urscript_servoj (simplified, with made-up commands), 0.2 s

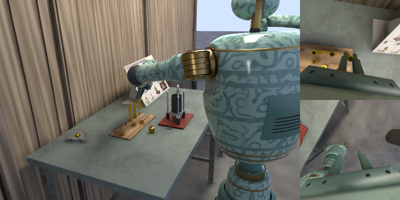R joints 132 64 -113 111 -110 114 -2, 421 -327 333, -1 0 -100, 17 -99 0, 48. L joints 77 36 -78 71 78 -94 -74, 638 320 129, 33 27 -90, 64 -77 0, 15. Torso joints 354. Base. Camera -775 661 654, 90 -26 -36, -29 -96 -4
right: servoj([2.2963, 1.1108, -1.9770, 1.9382, -1.9226, 1.9903, -0.0434])
right: rq_move(143)
left: servoj([1.3352, 0.6223, -1.3553, 1.2361, 1.3660, -1.6469, -1.2949])
left: rq_move(219)
set_torso([0.354])
set_base([0.000, 0.000, 0.0000])

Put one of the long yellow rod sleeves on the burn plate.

right: servoj([2.2969, 1.1118, -1.9768, 1.9398, -1.9228, 1.9906, -0.0428])
left: servoj([1.3635, 0.6981, -1.3486, 1.4381, 1.4386, -1.7555, -1.2260])
left: rq_move(229)
